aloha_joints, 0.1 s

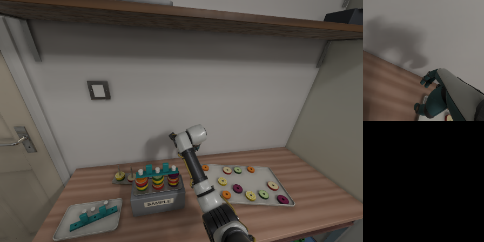R joints 43 20 85 2 -91 25, 600 -416 117, -1 1 -100, 84 -54 -1, 49, tips 15 15 125, 24 79 126, 6 79 125, -10 40 66, -22 39 59. Torso joints 292. Base. Camera 111 -52 622, 76 -48 -44, -52 -86 4
[0.748, 0.349, 1.482, 0.028, -1.586, 0.437, 0.51, 0.015, 0.015, 0.125, 0.024, 0.079, 0.126, 0.006, 0.079, 0.125, -0.010, 0.040, 0.066, -0.022, 0.039, 0.059, 0.292, 0.000, 0.000, 0.000]

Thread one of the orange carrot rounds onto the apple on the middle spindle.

[0.688, 0.445, 1.404, 0.076, -1.479, 0.521, 0.51, 0.015, 0.014, 0.124, 0.024, 0.079, 0.126, 0.006, 0.078, 0.125, -0.010, 0.040, 0.066, -0.021, 0.039, 0.059, 0.292, 0.000, 0.000, 0.000]
